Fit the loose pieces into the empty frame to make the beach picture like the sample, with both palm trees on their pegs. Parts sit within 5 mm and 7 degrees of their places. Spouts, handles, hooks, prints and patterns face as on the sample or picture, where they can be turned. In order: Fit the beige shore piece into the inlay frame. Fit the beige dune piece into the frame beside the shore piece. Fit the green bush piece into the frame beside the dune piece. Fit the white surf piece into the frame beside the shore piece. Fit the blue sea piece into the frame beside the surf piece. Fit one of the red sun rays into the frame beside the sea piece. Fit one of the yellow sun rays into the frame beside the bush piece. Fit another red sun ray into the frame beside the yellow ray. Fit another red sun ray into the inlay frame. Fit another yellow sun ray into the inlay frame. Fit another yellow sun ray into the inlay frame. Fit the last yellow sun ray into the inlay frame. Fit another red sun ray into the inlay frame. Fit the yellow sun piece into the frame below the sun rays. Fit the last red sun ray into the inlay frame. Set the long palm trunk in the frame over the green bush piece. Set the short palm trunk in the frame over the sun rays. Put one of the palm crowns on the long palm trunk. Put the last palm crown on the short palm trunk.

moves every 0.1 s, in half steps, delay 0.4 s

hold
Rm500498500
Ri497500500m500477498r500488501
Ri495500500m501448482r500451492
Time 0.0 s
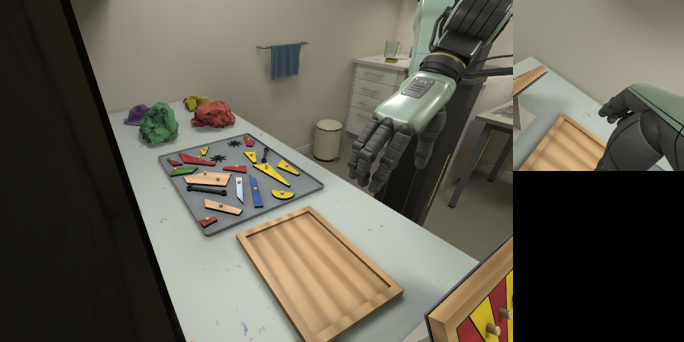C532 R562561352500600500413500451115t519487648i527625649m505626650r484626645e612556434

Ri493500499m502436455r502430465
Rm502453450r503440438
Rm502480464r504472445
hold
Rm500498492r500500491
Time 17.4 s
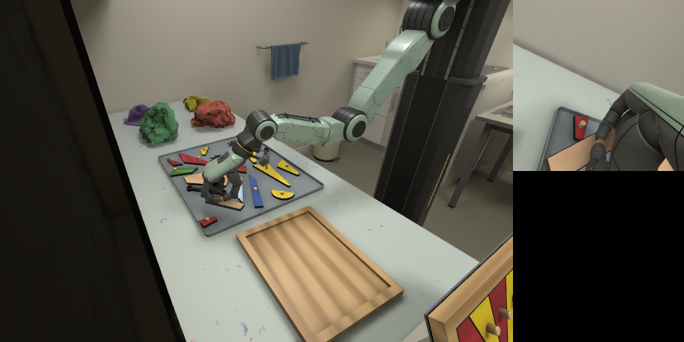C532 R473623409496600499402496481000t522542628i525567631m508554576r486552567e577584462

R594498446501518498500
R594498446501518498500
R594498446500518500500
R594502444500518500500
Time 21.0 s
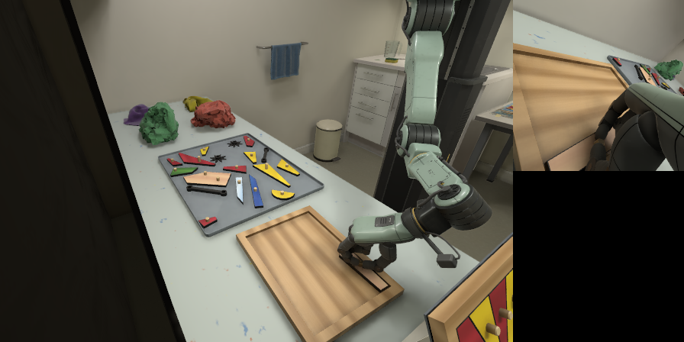C532 R561633359491600504410490542000t522542628i525567631m508554576r486552567e618585430

R500500500t501505498i501494496
R500498500t500502500i500498499
Rt500499500i500501500
hold
Rt500499500i500501500
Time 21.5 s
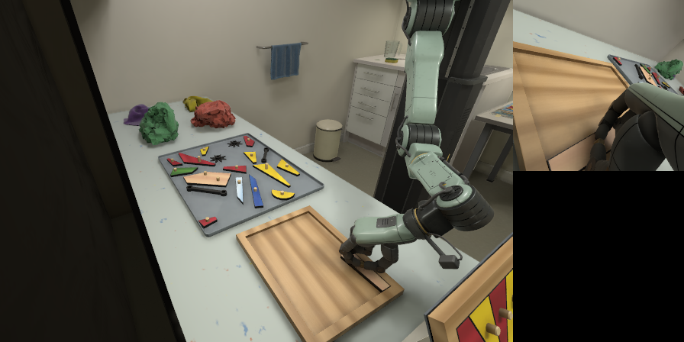C532 R561634359491600504410490542000t522542628i525567631m508554576r486552567e619585430

Rt500499500
Rt500497500i500503500
R500492500t500492501i499509499m500499504r500498504
R500484500t500494500m500499507r501497507
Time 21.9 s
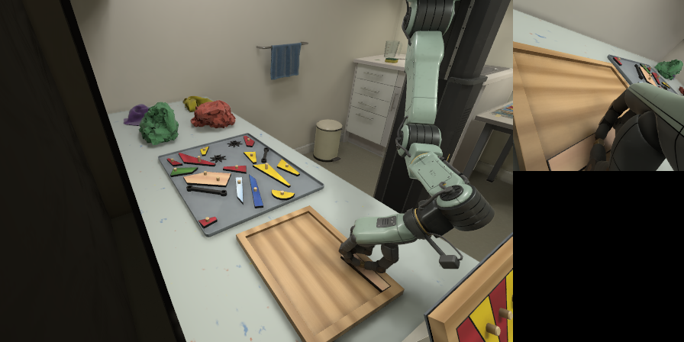C532 R561634359491600504410490542002t522540628i525569631m508554576r486552567e619585430

R500474500t500498500i498505500m500500507r501497508
R499470502t500502500i499500500m500500507r500499507
R491472514m500500507r500500505
R478478528500504500500r500500504
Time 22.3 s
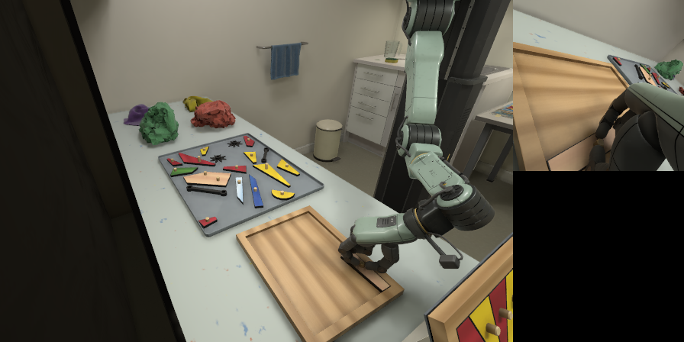C532 R561633359491600504410490542007t522537628i525572631m508553577r486551568e619585430

R463484546500506500500
R449488562499508497500m500500501
R442492574499508497500m500500501
R438492579500510500500
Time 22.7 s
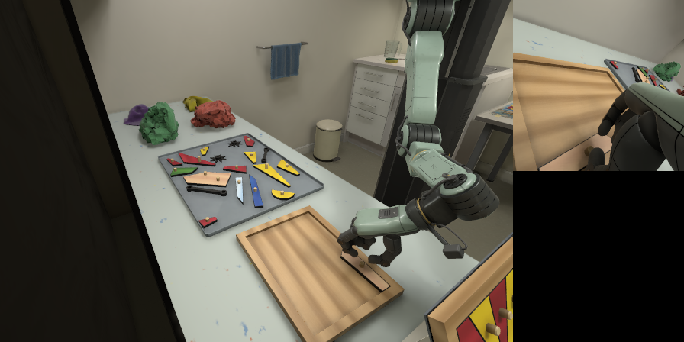C532 R561627360491600504410490542010t522535629i523577630m508553586r486549577e618585431

R436494583500512500500
R436496583501512498500
R436496583501510498500
R438496583500512500500
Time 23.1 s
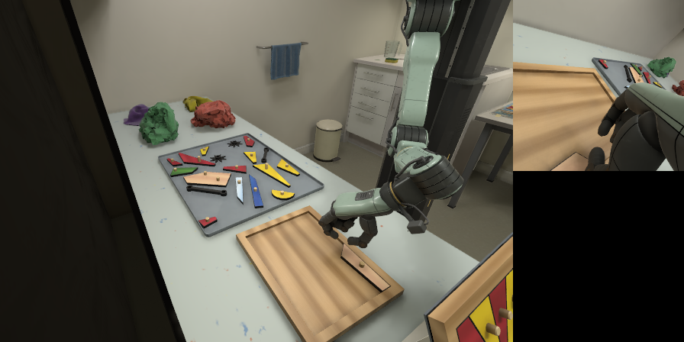C532 R550624372493600503412492547010t522536629i523577630m508553589r487549579e614590438

R438494583500512500500
R440496584501512498500
R440496584501512498500
R440498584500512500500
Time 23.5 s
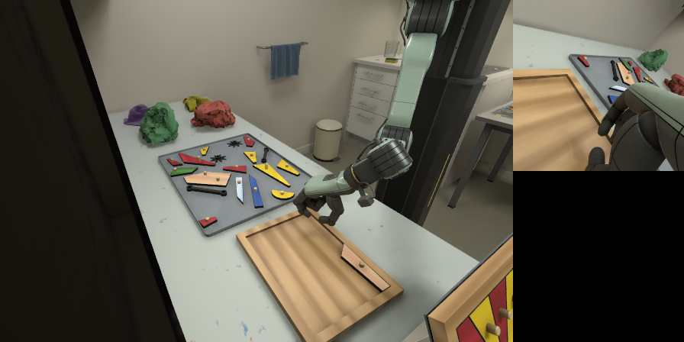C532 R536623391494600503416494554010t522536629i523577630m508553589r487549579e609594447

R440498584500512500500
R440498584500514500500
R440498584500514500500
R442498585500512500500
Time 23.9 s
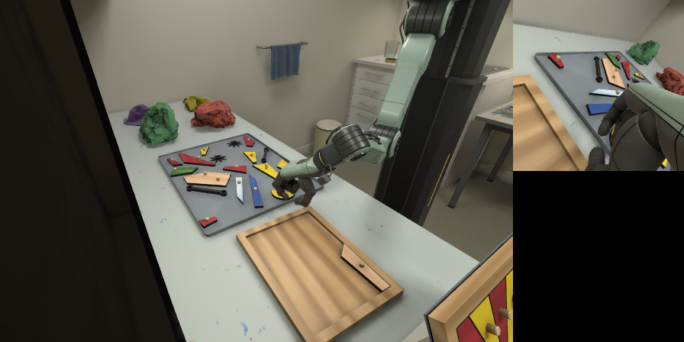C532 R522622410496600503421495562010t522536629i523577630m508553589r487549579e603596455

R443498587500512500500
R443500587500512500500
R443500587502512501500
R446500586502514501500
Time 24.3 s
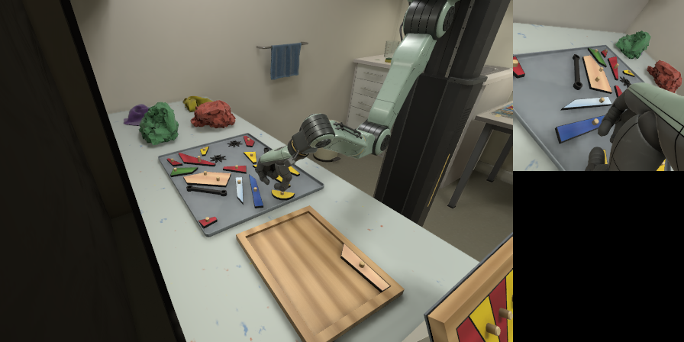C532 R509622429497600502428496569010t522536629i523577630m508553589r487549579e597596461

R447502587501514503500
R447504589501512503500
R447502589500512500500
R449502590500512500500
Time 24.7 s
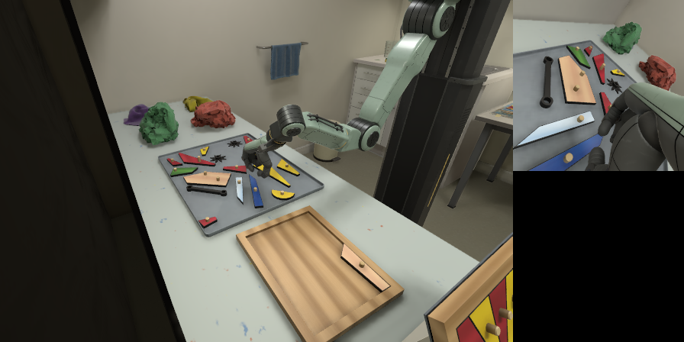C532 R496622449499600502435497576010t522536629i523577630m508553589r487549579e590595468

R453506585501510503500
R461506575501510503500
R470504561502508501500
R476502545502506501500
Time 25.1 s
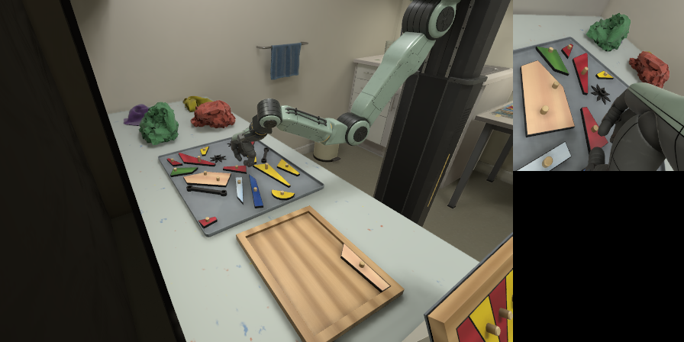C532 R484622469499600502443497582010t522536629i523577630m508553589r487549579e582592474

R485502528
R492502516499502502500
hold
R499500502
